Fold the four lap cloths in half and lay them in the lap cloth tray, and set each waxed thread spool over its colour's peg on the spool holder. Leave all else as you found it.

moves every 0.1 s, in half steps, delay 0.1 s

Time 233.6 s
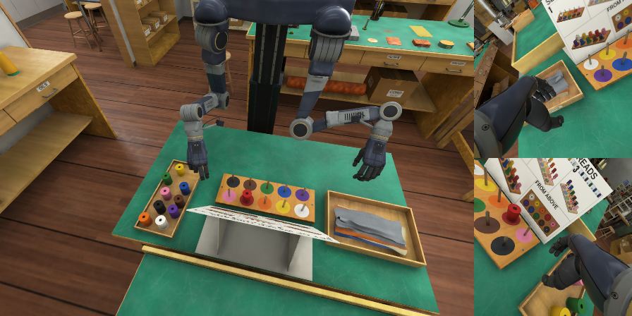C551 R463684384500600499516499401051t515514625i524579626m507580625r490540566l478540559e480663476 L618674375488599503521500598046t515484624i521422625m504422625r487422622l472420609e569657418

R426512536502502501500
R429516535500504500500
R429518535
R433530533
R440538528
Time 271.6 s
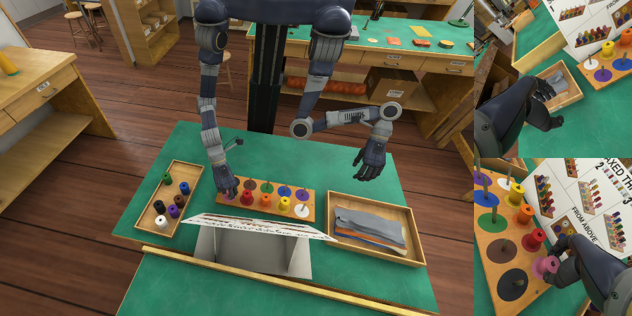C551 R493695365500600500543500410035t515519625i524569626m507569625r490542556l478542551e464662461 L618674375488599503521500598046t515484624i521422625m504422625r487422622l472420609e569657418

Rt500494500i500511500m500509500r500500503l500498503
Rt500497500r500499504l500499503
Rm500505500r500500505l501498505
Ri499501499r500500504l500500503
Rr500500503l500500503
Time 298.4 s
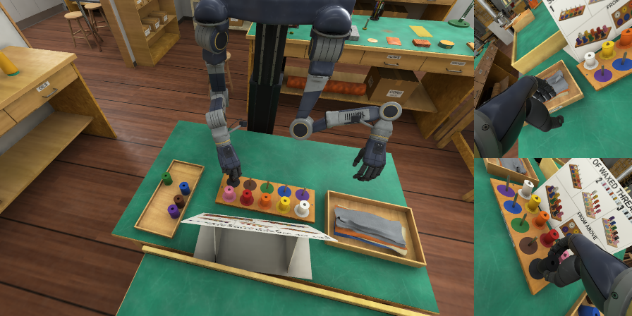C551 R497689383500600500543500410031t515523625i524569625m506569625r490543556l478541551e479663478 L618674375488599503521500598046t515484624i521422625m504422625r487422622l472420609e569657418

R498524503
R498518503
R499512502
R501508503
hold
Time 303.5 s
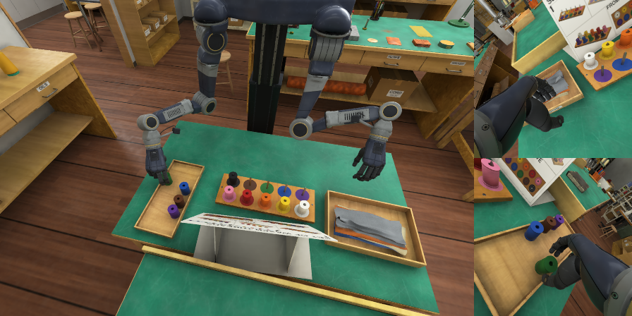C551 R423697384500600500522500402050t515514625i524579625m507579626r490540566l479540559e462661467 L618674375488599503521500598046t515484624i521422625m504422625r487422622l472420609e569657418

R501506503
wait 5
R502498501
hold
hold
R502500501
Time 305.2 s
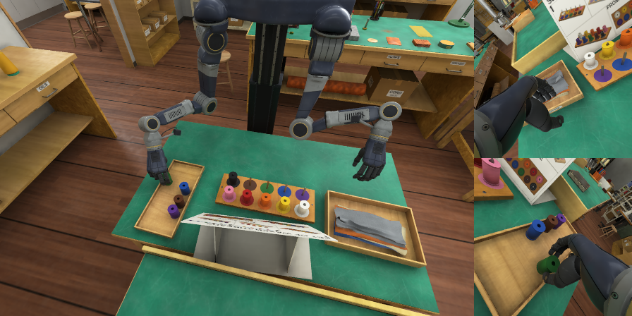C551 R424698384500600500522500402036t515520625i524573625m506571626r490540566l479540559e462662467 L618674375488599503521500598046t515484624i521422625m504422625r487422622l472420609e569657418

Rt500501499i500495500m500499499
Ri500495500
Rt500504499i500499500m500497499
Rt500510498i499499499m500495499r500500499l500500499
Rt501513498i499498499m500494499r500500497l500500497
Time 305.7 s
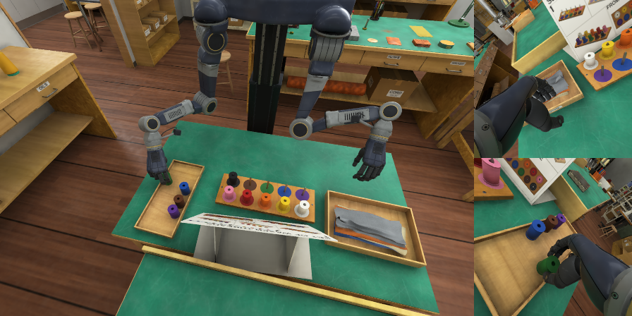C551 R424698384500600500522500402033t515521624i524568626m506569625r490540566l479540559e462662467 L618674375488599503521500598046t515484624i521422625m504422625r487422622l472420609e569657418

Rt501511498i499497499
Ri500496499r500500497
Rr500500497l501501498
Rm500494498l501501498
Rt500510498i499496499r500500497l501501498
Rt500511498m499493498r500500497l500500498
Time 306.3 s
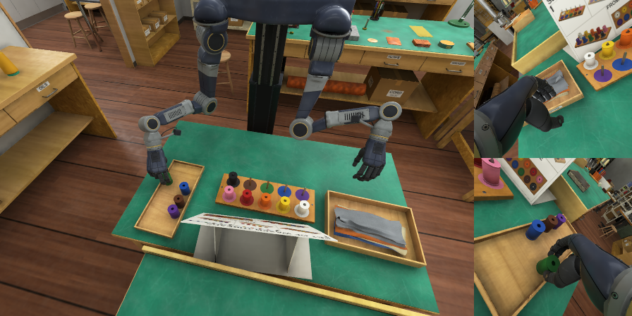C551 R424698384500600500522500402031t516523624i524569625m507569626r490540560l479541555e462662467 L618674375488599503521500598046t515484624i521422625m504422625r487422622l472420609e569657418

R501496503l500500498
R501486503i499495499r500501498l500500498
R499474502r500501498l500501498
R499458502t500512498
R503444502r500501499
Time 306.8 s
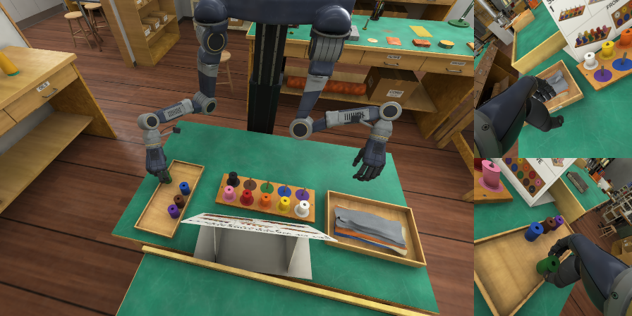C551 R424693384500600500522500402031t515522624i523569625m506568626r490541557l478541552e461661466 L618674375488599503521500598046t515484624i521422625m504422625r487422622l472420609e569657418

R513434501
R529430498500498500500r499502499
R550444497500496500500t500513497m500493497
R567464497500496500500
R576478496500496500500
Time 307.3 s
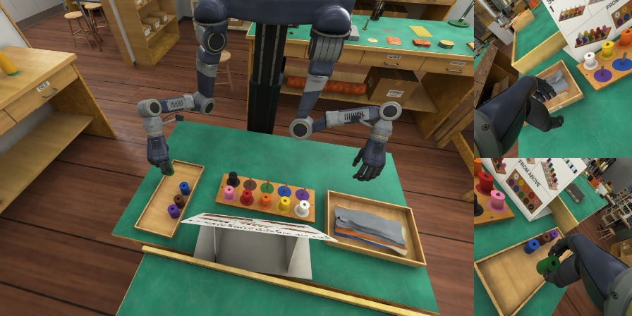C551 R432678383500600500523500403031t515523624i523569625m506568625r490542556l478542551e460661465 L618674375488599503521500598046t515484624i521422625m504422625r487422622l472420609e569657418

R584488495501494498500
R584494495501494498500
R582496494500494500500
R580498493
R581498496498496499500
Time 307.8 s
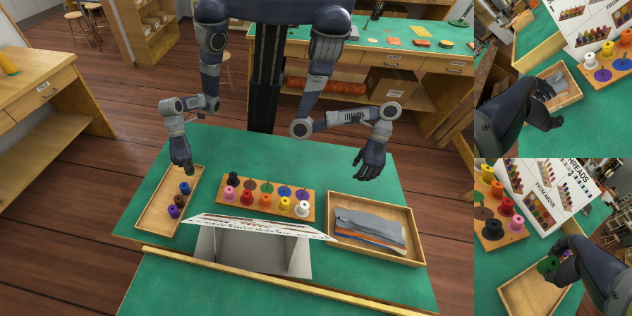C551 R457676381500600500528500404031t515523624i523569625m506569625r490543556l478542551e469663468 L618674375488599503521500598046t515484624i521422625m504422625r487422622l472420609e569657418

R581498496498494499500
R581498496500494500500
R580498493500494500500
R580500493500494500500
R581500496500496500500
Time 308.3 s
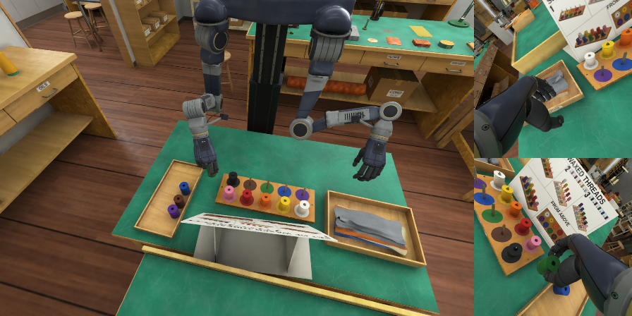C551 R480676379500600500534500406031t515523624i523569625m506569625r490543556l478542551e471663469 L618674375488599503521500598046t515484624i521422625m504422625r487422622l472420609e569657418

R581498496498496499500e485500489
R579498495498494499500e479498481
R579500495501494498500
R581500496501494498500
R581500496498494499500
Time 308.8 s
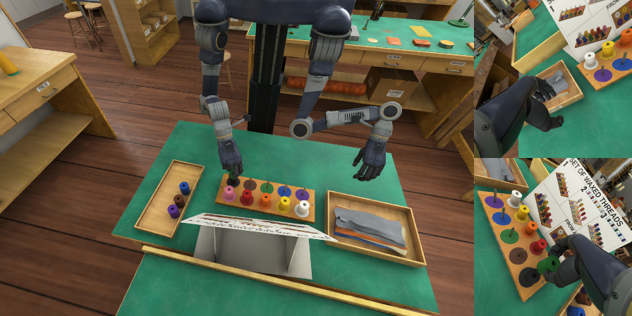C551 R501676377500600500538500407031t515523624i523569625m506569625r490543556l478542551e467662465 L618674375488599503521500598046t515484624i521422625m504422625r487422622l472420609e569657418

R581498496498496499500
R579498495500496500500
R579500495500494500500
R576502496
R565506496498498499500
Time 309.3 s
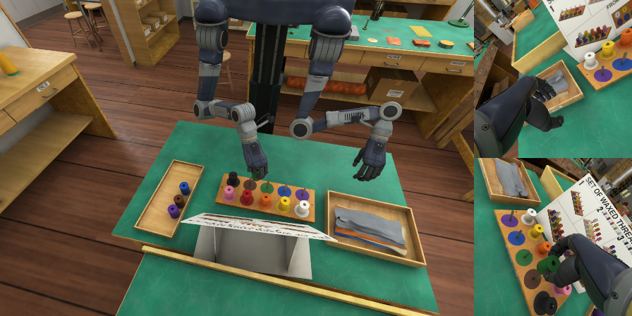C551 R523676375499600500542500409031t515523624i523569625m506569625r490543556l478542551e464660451 L618674375488599503521500598046t515484624i521422625m504422625r487422622l472420609e569657418

R552510498t499512498m501492498
R535510500
R521508500
R508502502
hold
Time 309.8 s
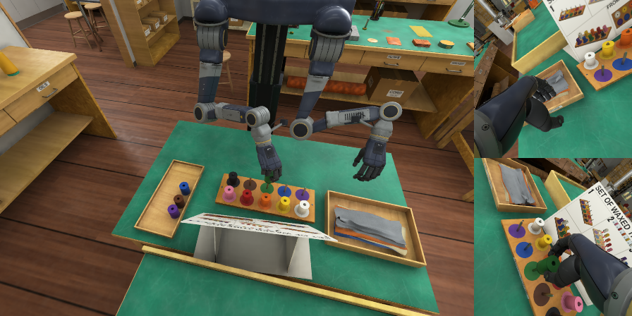C551 R535679374500600500543500409031t514522625i523568625m507569626r490543556l478542551e467658443 L618674375488599503521500598046t515484624i521422625m504422625r487422622l472420609e569657418

R499498502
hold
hold
R498500503t501513497m499492497
R498504503
R498506503
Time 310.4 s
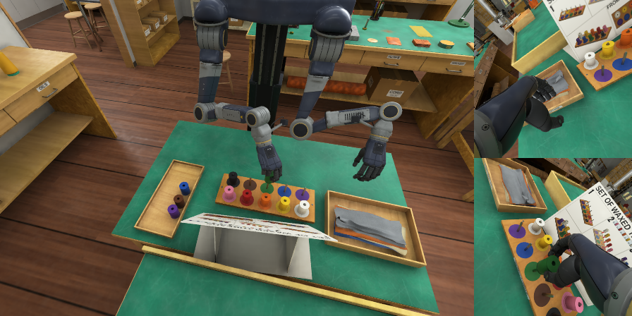C551 R535679374500600500543500410031t514523625i523568625m506569625r490543556l478542551e467658444 L618674375488599503521500598046t515484624i521422625m504422625r487422622l472420609e569657418

R498508503497500501500
R501510503
R501514503
R500516504
R498518503
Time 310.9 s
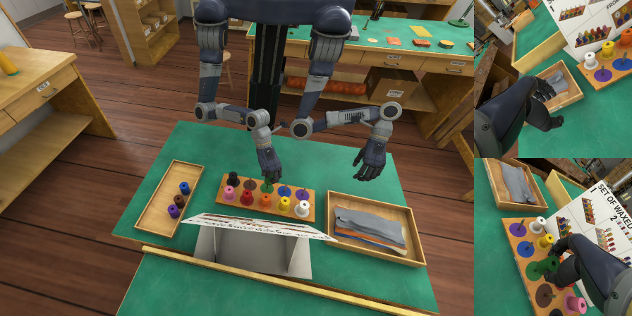C551 R535682375500600499543499410031t514523624i523568625m506568625r490543556l478542551e467658446 L618674375488599503521500598046t515484624i521422625m504422625r487422622l472420609e569657418

R498522503
R499524502498500499500t502513498
R497526501
R497526501
R499526502
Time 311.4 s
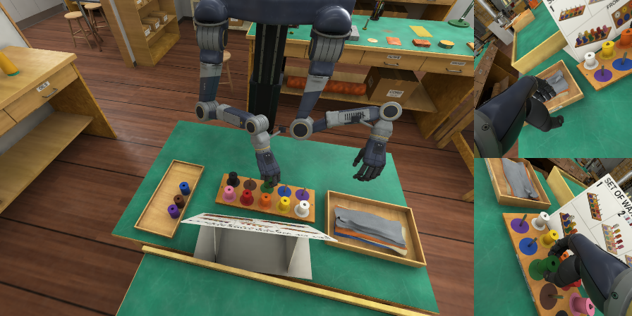C551 R535690375500600498543498410031t515522625i523568625m506568625r490543556l478542551e467660450 L618674375488599503521500598046t515484624i521422625m504422625r487422622l472420609e569657418

R498524503
R498518503e496500502
R501512503
R499506502
R501502503
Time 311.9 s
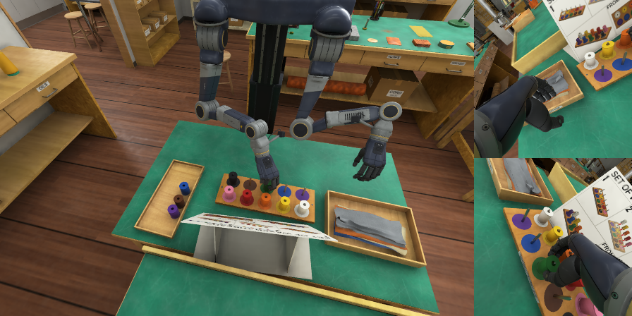C551 R535695375500600498543498410031t516522625i523568625m506568625r490543556l478542551e467660452 L618674375488599503521500598046t515484624i521422625m504422625r487422622l472420609e569657418

R499500502
hold
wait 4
R498498503
Rt499513497m500492497
hold
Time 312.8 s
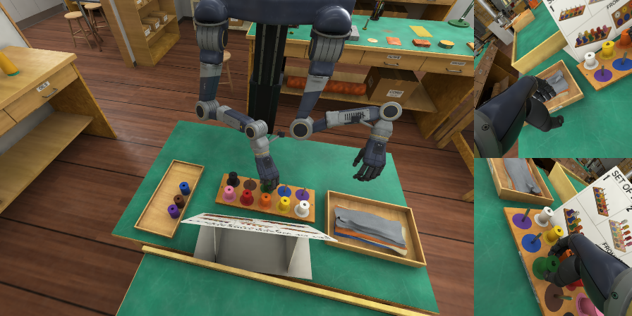C551 R534695375500600498543498410031t515522625i523568625m506568625r490543556l478542551e467660452 L618674375488599503521500598046t515484624i521422625m504422625r487422622l472420609e569657418

hold
R499500502t500506499i500498500m500496499
Rt501500500i500501500m500499500
Rt501499500i500502500m500501500
Rt501498500i500503500m500503500
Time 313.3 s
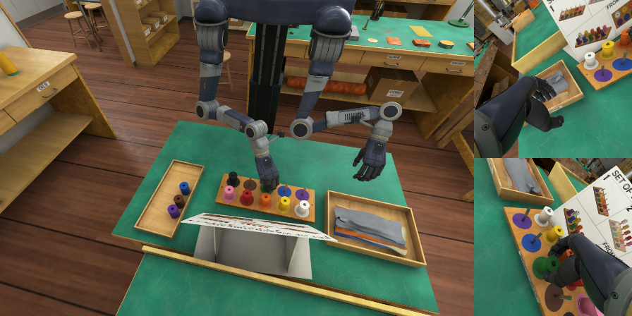C551 R534695375500600498543498410033t515521625i524569625m506569626r490543556l478542551e467660452 L618674375488599503521500598046t515484624i521422625m504422625r487422622l472420609e569657418

Rt500497500i500504500m500504500
Rt500493500i500508500m500508500r500499502l500499502
Ri500507500m500508500r501497503l500498504
Ri500505500r500498506l500499503
Rt500499500r500499504l501498503
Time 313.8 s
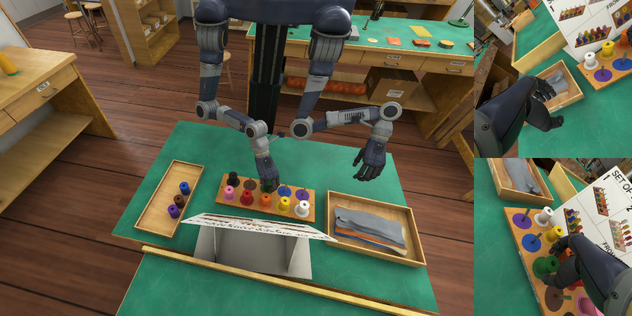C551 R534695375500600498543498410049t515514625i524578625m506579626r490540559l478540554e467660452 L618674375488599503521500598046t515484624i521422625m504422625r487422622l472420609e569657418

Rr500500503l501498503
Rr500500502
Rr500500502l500500502
Rr500500502
Rr500500502l500500501
Rr500500502l501500501
R499492502 L500500504
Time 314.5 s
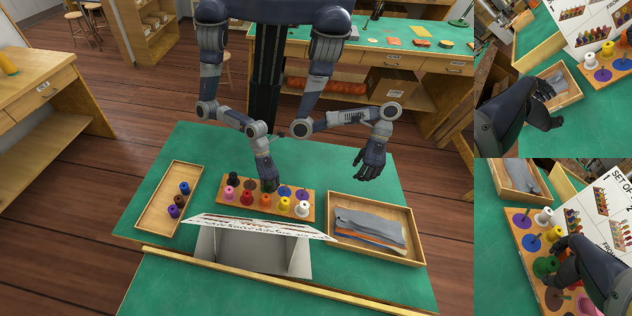C551 R534695375500600498543498410050t515514625i524579625m506579626r490540565l478538558e467660452 L618674375488599503521500598046t515484624i521422625m504422625r487422622l472420609e569657418

R499478502l500501501 L500502507
R494464503500498500500 L502504513
R483454502502498501500 L502508517
R461456500502498501500 L503510523
R436468500503494499500 L504512525
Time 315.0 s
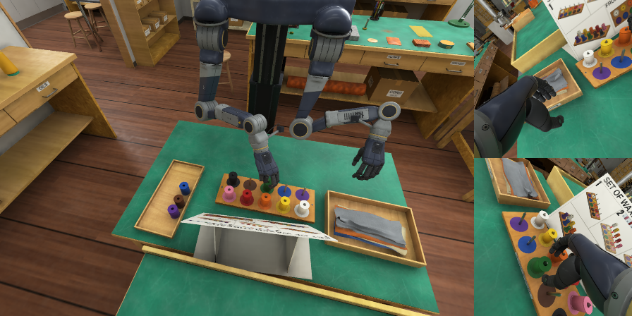C551 R532687374500600498544499410050t515514625i524579625m506579626r490540566l478539559e466660450 L619675378488599503521500598046t515484624i521422625m504422625r487422622l472420609e569657420

R418482498503492499500 L505514528
R410490499500492500500 L505514528
R410494499500492500500 L505514528
R410496499500490500500 L505514528
R410498499502490501500 L506516526
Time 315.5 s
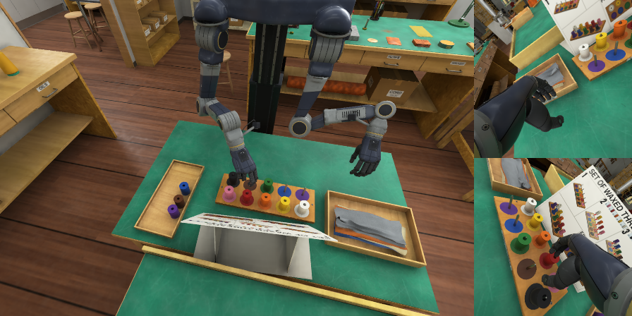C551 R509683374500600499550499413050t515514625i524579625m506579626r490540566l478539559e465662460 L620680385488599503521500598046t515484624i521422625m504422625r487422622l472420609e570660426

R413498498502490501500 L506516526
R413500498500490500500 L506514526
R410502499500492500500e481496501 L506514526e506508541
R412502500499492502500 L505514528e509508552
R413502498499490502500 L506516529
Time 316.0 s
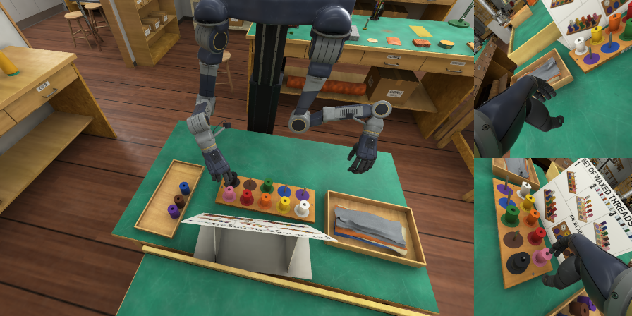C551 R484683373500600500558499418050t515514625i524579625m506579626r490540566l478539559e463662464 L622684392488599503521500598046t515484624i521422625m504422625r487422622l472420609e571662435

R413506498502490501500 L506514526
R411510497502492501500 L504510521
R413512498500492500500 L504508514
R415516499500490500500 L503506511
R418526498500492500500 L500502507
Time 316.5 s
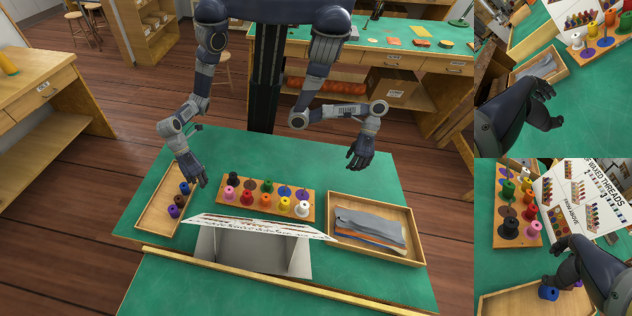C551 R457686372500600500566500425050t515514625i524579625m506579626r490540566l478539559e454659460 L623687397488599502521500598046t515484624i521422625m504422625r487422622l472420609e571662441

R422536499500496500500 L500500504
R444540500
R475534499
R497526501
R503520502
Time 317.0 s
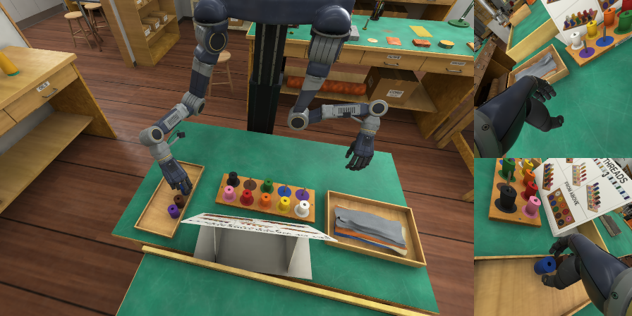C551 R445696371500600500567500426050t515514625i524579625m506579626r490540566l478539559e450657459 L623688398488599503521500598046t515484624i521422625m504422625r487422622l472420609e571662441

R503514502
R501508503
R499504502
hold
hold
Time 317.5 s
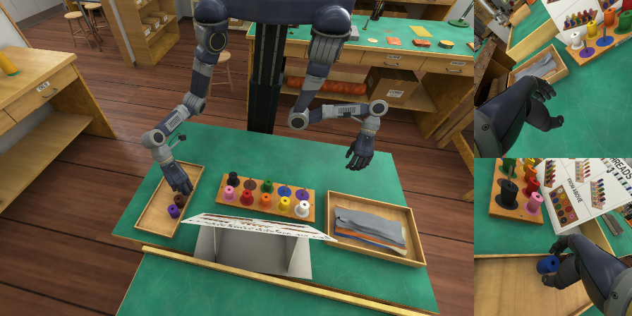C551 R445698372500600500567500426050t515514625i524579625m506579626r490540566l478539559e451658460 L623688398488599503521500598046t515484624i521422625m504422625r487422622l472420609e571662441

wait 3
L502500501
hold
hold
Rt500505500i500496500m500495500
Ri500495500
